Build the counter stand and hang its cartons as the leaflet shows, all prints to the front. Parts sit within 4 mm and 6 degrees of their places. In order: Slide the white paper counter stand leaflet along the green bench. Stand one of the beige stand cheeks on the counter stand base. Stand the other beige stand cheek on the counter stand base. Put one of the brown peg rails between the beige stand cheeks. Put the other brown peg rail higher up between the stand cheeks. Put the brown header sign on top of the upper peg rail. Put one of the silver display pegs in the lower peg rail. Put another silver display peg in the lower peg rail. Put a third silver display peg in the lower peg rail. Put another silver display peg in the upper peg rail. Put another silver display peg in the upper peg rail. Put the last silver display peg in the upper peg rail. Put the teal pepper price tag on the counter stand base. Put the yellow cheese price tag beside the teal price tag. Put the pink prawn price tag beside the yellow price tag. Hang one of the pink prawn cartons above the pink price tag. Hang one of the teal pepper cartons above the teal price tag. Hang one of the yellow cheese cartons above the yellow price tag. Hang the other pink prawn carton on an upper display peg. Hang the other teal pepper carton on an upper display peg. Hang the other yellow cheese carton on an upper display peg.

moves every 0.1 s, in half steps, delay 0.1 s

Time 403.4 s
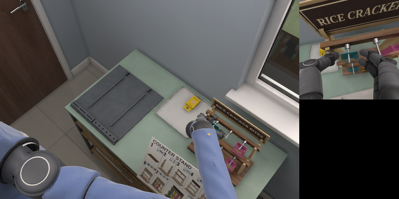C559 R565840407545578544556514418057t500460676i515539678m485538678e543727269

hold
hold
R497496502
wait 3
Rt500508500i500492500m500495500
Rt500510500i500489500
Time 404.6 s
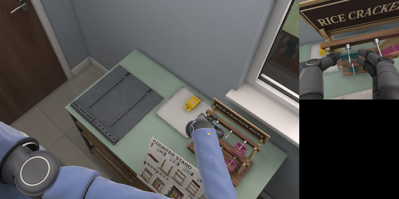C559 R565839407545578544556514418045t500466677i515533678m485533678e543727269

Rt500505499i500497500
Rt500504499m500499499
Ri500496499
hold
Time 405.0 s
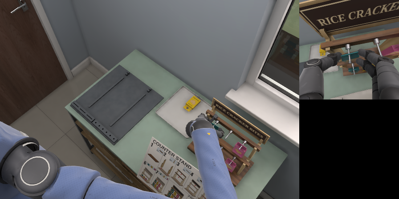C559 R565839407545578544556514418041t500468676i515533678m485531678e543727269

hold
R496492498
R496490498
R496492501496504498500e506492518
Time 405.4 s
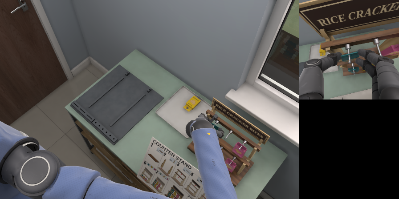C559 R565839407545578544556514418041t500468676i515533678m485531677e543727269

R497494502492508499500
R496496505490510500500
R496498501490510500500
R496500501
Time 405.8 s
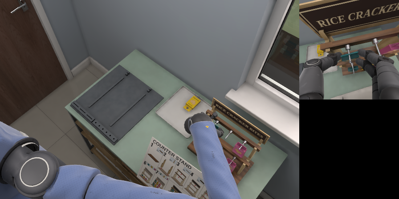C559 R565839408547580538551510415041t500468676i515533678m485531677e545725275

R496500498
R496500498
hold
hold
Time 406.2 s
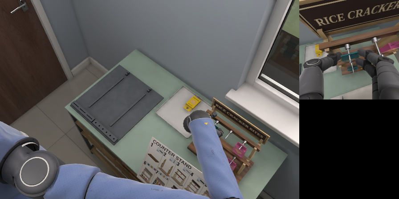C559 R565839407548580536550509414041t500468676i515533678m485531677e545724278

Rt500501500i500498500
Rt500499500i500499500
Rt500498500i500502500m500502500
Rt500497500i500503500m500503500
